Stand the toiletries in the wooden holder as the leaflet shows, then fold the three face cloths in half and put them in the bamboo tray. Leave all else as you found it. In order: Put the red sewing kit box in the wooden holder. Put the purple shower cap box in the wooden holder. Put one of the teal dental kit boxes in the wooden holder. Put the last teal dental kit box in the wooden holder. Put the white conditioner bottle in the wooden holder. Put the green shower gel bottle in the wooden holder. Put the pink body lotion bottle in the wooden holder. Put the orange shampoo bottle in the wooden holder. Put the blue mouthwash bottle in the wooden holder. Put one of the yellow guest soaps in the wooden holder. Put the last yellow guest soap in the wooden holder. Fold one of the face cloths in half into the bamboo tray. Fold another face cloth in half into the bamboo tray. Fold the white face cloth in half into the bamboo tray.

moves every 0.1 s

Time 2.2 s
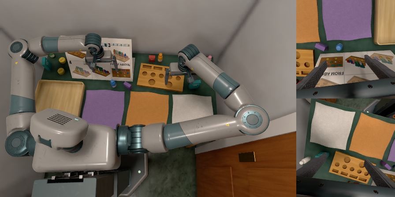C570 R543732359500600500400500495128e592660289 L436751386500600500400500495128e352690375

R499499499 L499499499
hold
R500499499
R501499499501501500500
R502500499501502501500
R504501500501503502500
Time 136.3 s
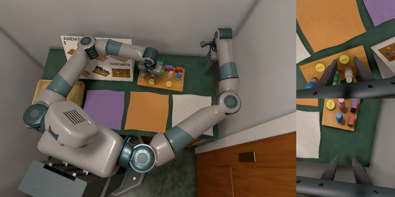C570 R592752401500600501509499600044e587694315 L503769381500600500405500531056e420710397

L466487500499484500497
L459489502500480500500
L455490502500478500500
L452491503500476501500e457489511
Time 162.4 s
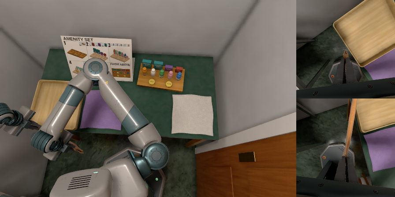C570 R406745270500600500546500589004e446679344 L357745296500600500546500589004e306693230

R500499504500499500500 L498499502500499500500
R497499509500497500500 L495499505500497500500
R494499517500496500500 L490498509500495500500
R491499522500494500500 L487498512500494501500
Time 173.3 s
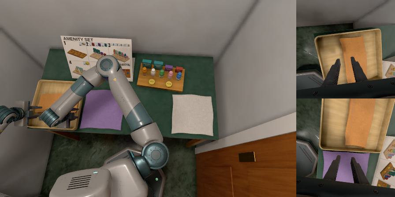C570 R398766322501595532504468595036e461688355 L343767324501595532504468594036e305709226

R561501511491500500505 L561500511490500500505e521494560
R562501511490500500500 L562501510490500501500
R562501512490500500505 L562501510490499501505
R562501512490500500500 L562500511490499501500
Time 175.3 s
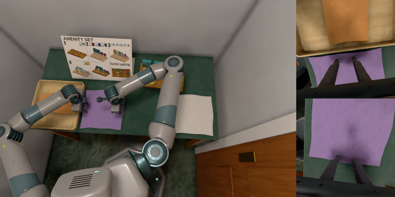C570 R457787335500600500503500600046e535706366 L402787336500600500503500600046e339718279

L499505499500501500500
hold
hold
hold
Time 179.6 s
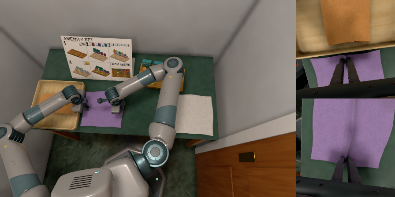C570 R457790335500600500503500600013e534708365 L402790336500600500503500600012e340719279

R500503499500500500495 L499502498500500500496
hold
R500502499500500499497 L499503499500500500497
hold
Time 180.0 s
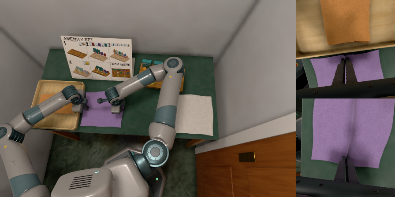C570 R457790335500600500503500600004e534708365 L402790336500600500503500600005e339719279

L500502498
R500502499500500500500
L499503498500500500497
R500502499500500500504
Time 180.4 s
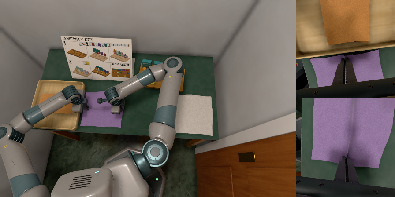C570 R457790335500600500503500600004e534708366 L402790336500600501503500600004e339719279

L499502498
L499502498500500500504
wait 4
R500498499 L499498498
R500492499 L499492498499500500500
R500484499 L499484498
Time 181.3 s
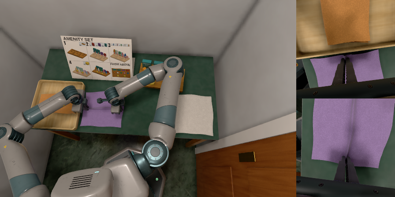C570 R457790335500600500503500600004e534708366 L402790336500600500503500600004e339719279

R501476499 L499476499
R501470498 L500469499500499500500
R501467498500499500500 L499466499
R500466499 L500465499
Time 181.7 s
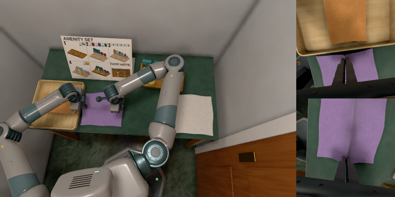C570 R457782335500600500503500600004e535703366 L402782336500600500503500600004e339714279

R500465499 L499466499
R500465499e502477500 L499465499
R500465498 L499466499
R500465498 L499465499
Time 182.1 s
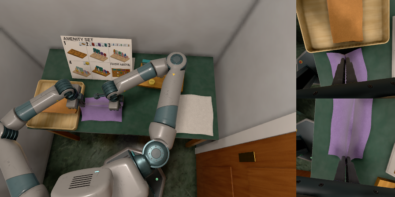C570 R457771335500600500502500600004e536696365 L402771336500600500502500600004e338708280

R500465498 L499465499
R500466498 L500465499
R500466499 L499465499
R500466499 L500465499
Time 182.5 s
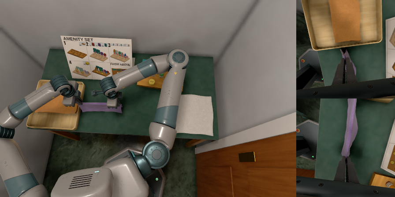C570 R457760335500600500502500600004e536690365 L402760336500600500502500600004e339702281

R500466499 L499466499
R500467499 L499468498
R500470498 L499470498
R500475498e500485498 L500476498e501482500
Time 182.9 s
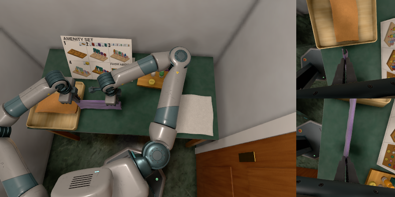C570 R457750335500600500502500600004e536685364 L402750336500600500502500600004e339695281

R500481498e500488498 L500481499500500500500e501481500
L500488499e501487500
R500494499 Le501492500
hold
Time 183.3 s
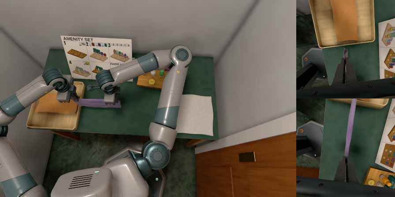C570 R457745335500600500502500600004e536681364 L402745336500600500502500600004e339690281

hold
hold
hold
hold
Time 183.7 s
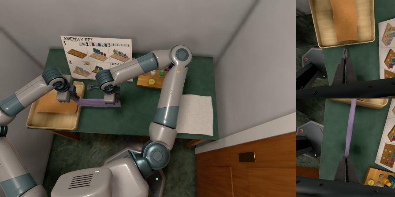C570 R457745335500600500502500600004e536681364 L402745336500600500502500600004e339690281

hold
hold
hold
hold
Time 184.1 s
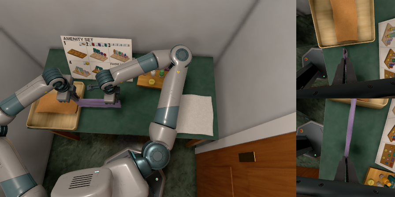C570 R457745335500600500502500600004e536681364 L402745336500600500502500600004e339690281

hold
hold
R496499500 L495499500
R491499502499500500500 L490499502
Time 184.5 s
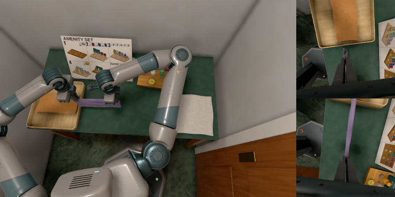C570 R457745335500600500502500600004e536681364 L402745336500600500502500600004e339690280

R484499504 L484499505
R479499507 L479500507
R473499509 L473499509
R469499511 L468499511
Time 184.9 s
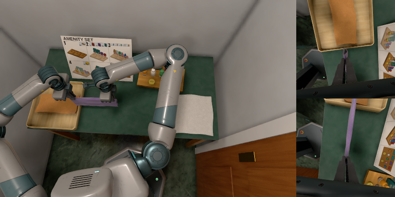C570 R451745337500600499502501600004e531681365 L396745339500600499502501600004e337690279

R464499513 L463499513
R460498514 L459499515
R457498515501501500500 L457499516
R456498516e460499503 L456499517
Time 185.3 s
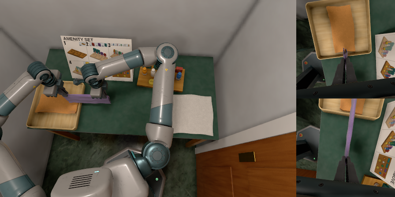C570 R439745342500600499502501600004e520681366 L384745344501600499502501600004e334691276

R456499516e461499502 L456499516
R457499516e461497500 L456498516
R457499516e460499499 L456498516501501501500
R457499517 L456498517
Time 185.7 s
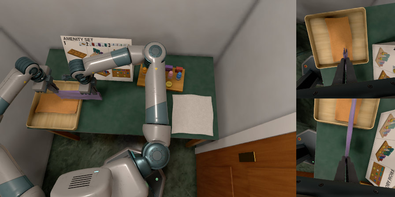C570 R425745347501600499503501600004e507680367 L370745349501600499503501600004e332691274

R456498517 L456499517
R457498517 L456499517
R457498516 L456499516
R457499516 L457498516
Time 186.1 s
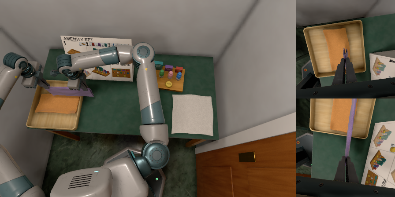C570 R411745353501600499503501600004e495681365 L356745355501600499503501600004e332690274

R457499516 L457498516
R457499516 L457498517
R458499516501501501500 L458499517
R460499515 L460499516
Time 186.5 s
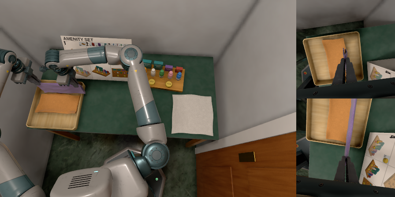C570 R397745358501600499503501600004e482681363 L342745360501600499503501600004e335690276

R465499514 L464499513501501501500
R470501512 L469501511
R476504510 L475505508
R482509507 L481510507
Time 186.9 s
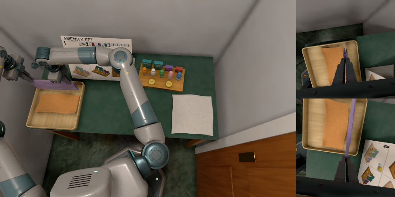C570 R386745362500600500504500600004e471682359 L331745364501600500504500600004e339689280

R488515505 L488515504
R493520502 L493519502
R497523500 L497522500
R499523498 L499523498501500501500
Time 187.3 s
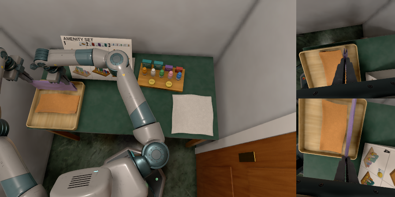C570 R383751363500600500504500600004e468686358 L327751366500600500504500600004e340692281

R501522495501500500500 L500522494502500500500
R501520491503500500500 L500520490503500500500
R501516486504500500500 L500516485505500500500
R500512482505500500500 L500513482506500500500
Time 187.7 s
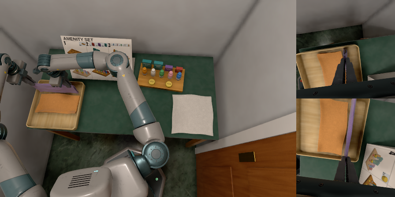C570 R382758361500600502504498600004e468689359 L327758364500600503504497600004e334696277

R500510480506500500500 L500509479506500499500
R500509479506500500500 L500508479506500499500
R501508480507500499500 L501508479507500499500
R501508481507500499500 L501508480507500499500
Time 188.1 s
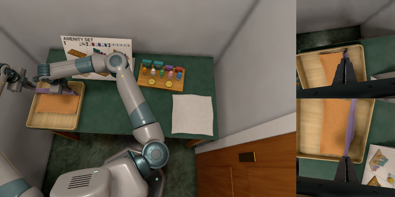C570 R382761355500600509504491600004e467689358 L327761358500600509504491599004e324700266

R500507482507500499500 L500507481507500499500
R500507482506500500500 L500507482507500499500
R500507484506500500500 L500507484507500499500
R501507486506500500500 L501507485507500500500
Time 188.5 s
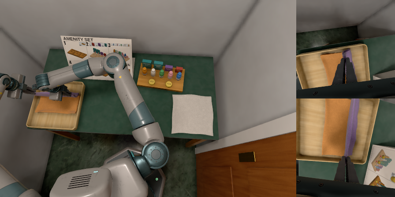C570 R382764350501599516504484599004e464689357 L327764352500599517504483598004e317703256

R501507487507500500500e488497494 L501506487507500500500
R501507487507500500500 L501507487507500500500
R501507487507500500500 L500507487506500499500
R501508487507500499500 L500507487507500499500
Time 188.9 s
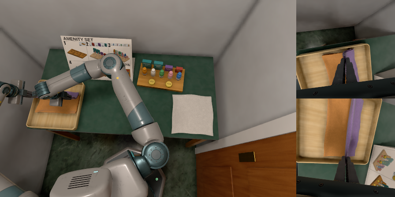C570 R382766346501597524504476597004e461688356 L327767348500597524504476597004e313706247

R501507488507500499500 L500506488507500499500
R501507488507500499500 L500507488507500500500
R501507488507500500500 L501507488507500500500
R501507488507500500500 L501507489507500500500
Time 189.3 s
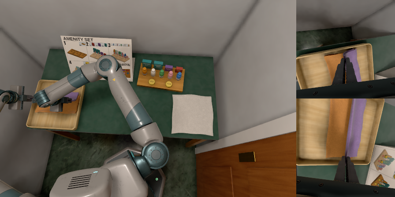C570 R381769342501595531504469595004e458688353 L326769344501595531504469595004e309709239

R501507489507500500500 L501507489507500500500
R501507489507500499500 L501507490507500500500
R501508490507500499500 L500506490507500500500
R501507490507500500500 L501507490507500499500
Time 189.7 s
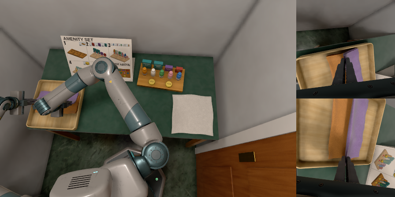C570 R381772338502593538504462592004e453688351 L326772341501592538504462592004e307712232

R501507490507500500500 L501507490507500499500
R502507490507500500500 L501507489507500500500
R501507490507500500500 L501507489507500500500
R501508490507500500500 L501507490507500500500
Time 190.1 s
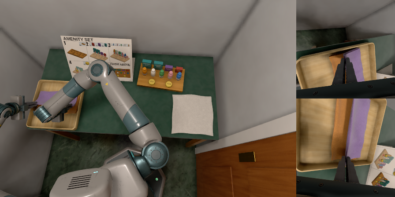C570 R381774335502589545504455589004e449689348 L326775338501589545504455589004e305715225

R501508490506500500500 L501507490507500500500
R501508490506500499500 L501507491507500500500
R501507491507500499500 L500507491507500500500
R501507491507500499500 L501508491506500499500
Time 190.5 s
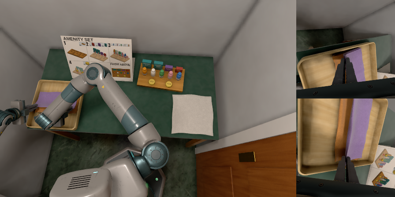C570 R381777332502586551503449586004e445690345 L326777335502586551504448586004e304718218

R501507491507500500500 L500507491506500500500
R501507492507500500500 L501508492506500500500
R501508492507500500500 L501507492507500500500
R501508492506500500500 L501508492507500500500
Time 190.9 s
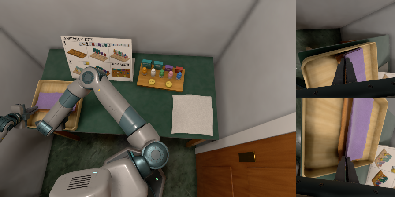C570 R381780330502582557503443582004e440692341 L326780332502582557503443582004e304720212

R501508492506500500500 L500507492507500500500
R501507493506500500500 L501507492506500500500
R502507493506500499500 L501506494506500500500
R501505494 L501505494
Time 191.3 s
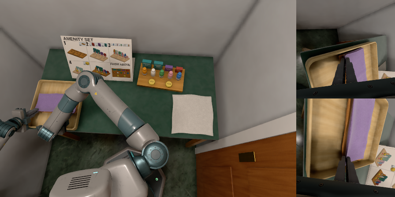C570 R381783327502578562503438578004e436694338 L326783330502578562503438578004e304722206

R501503496503500500500 L501503496503500500500
hold
hold
R502499500
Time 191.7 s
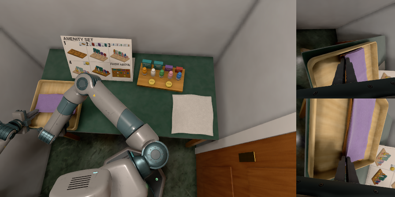C570 R381784327502577564503436577004e435695337 L326784329502577564503436577004e304723204

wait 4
R503499500 L502498500
hold
hold
hold
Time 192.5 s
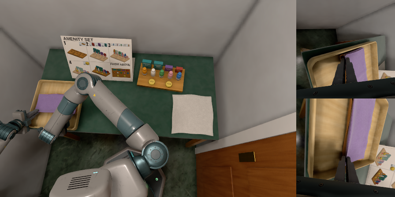C570 R381784327502577564503436577004e435695337 L326784329502577564503436577004e304723204

L501499500
hold
hold
R502499500500500500516 L501499500500500499516
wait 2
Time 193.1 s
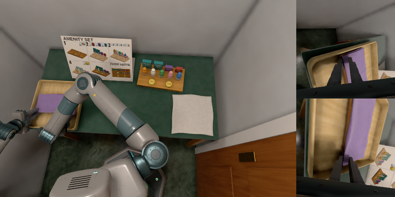C570 R381784327502577564503436577020e435695337 L326784329503577564502436577020e304723204

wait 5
L502498500
hold
hold
R501497495 L502496495
R501494490499500500500 L502493490499500501500
R500489483498500500500 L502488483498500501500
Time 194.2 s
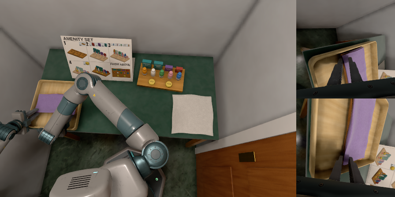C570 R381783325502577563503436577020e435695337 L326783328503577564503436577020e304723203

R500485480497500500500 L501484479496500501500e497486490
R500481480495501500500 L502481480495501501500e497483494
R501478483493501500500 L502478483493500501500
R501475489490500501500 L502475489490500501500
